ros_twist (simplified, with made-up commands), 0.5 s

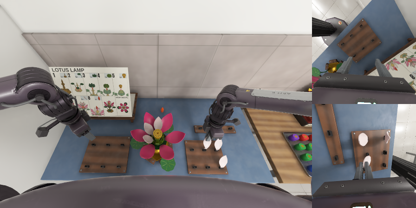R 363 -275 102, -21 0 -98, -98 0 21, 6. L 346 298 232, 0 0 -100, 73 68 0, 70. Base. Head 0 54. Camera 129 0 739, 58 0 -81, 0 -100 0

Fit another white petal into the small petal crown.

right_twist: {linear: {x: -0.037, y: 0.120, z: 0.199}, angular: {x: 0.23, y: -0.16, z: 1.37}}
right_gripper: {position: 0.000}
left_twist: {linear: {x: 0.000, y: 0.000, z: 0.000}, angular: {x: 0.00, y: 0.00, z: 0.00}}
left_gripper: {position: 0.070}
cmd_vel: {linear: {x: 0.000, y: 0.000}, angular: {z: 0.000}}
head: {pan: 0.00, tilt: 0.00}
